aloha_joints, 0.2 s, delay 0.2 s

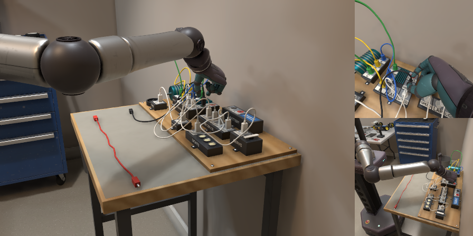R joints 43 94 92 72 93 -45 -148, 730 51 907, -3 47 -88, 100 6 0, 9, tips 16 30 124, 15 64 126, 7 43 73, -10 41 66, -21 39 59. Torso joints 688. Base. Camera 265 -842 1190, 36 87 -34, 92 -39 -2
[0.748, 1.633, 1.598, 1.258, 1.618, -0.792, -2.575, 0.09, 0.016, 0.030, 0.124, 0.015, 0.064, 0.126, 0.007, 0.043, 0.073, -0.010, 0.041, 0.066, -0.021, 0.039, 0.059, 0.688, 0.000, 0.000, 0.000]

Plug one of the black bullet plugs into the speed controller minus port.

[0.738, 1.607, 1.581, 1.267, 1.593, -0.800, -2.548, 0.09, 0.016, 0.029, 0.124, 0.015, 0.064, 0.126, 0.007, 0.043, 0.074, -0.010, 0.040, 0.066, -0.021, 0.039, 0.059, 0.688, 0.000, 0.000, 0.000]
